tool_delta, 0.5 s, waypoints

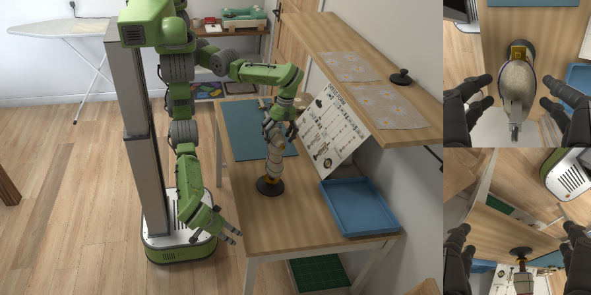R 1 928 628, 30 86 42, -75 -6 66, 126, tips 18 -74 147, 18 74 147, -18 74 147, -18 -74 147. L 222 765 916, -4 100 -8, 99 5 14, 70, tips 19 43 146, 18 -43 147, -18 -43 146, -18 43 147. Base. Camera 1049, 0 67 75, 100 -1 0

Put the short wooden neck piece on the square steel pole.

R500500500i500500500m500500500r500500500 L510498457500500500488t500491500i500509500m500509500r500492500 B500500500
